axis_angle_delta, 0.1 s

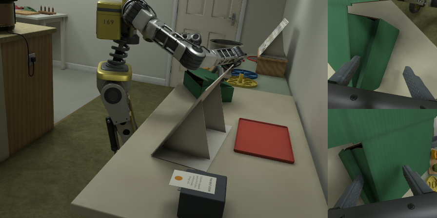R 460 -78 119, -20 64 -74, 4 76 65, 77. L 431 201 85, -4 -65 -76, -19 75 -63, 86. Base. Camera -35 -1641 542, 15 92 -36, 99 -12 10

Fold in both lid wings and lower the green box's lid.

right position: 0.8 -0.2 -0.2; rotation: 0.06 1.00 -0.01 5.6; gripper: 8.6
left position: 0.5 -0.2 1.0; rotation: -0.24 0.97 -0.03 7.3; gripper: 8.6
base: 0.0 0.0 0.0
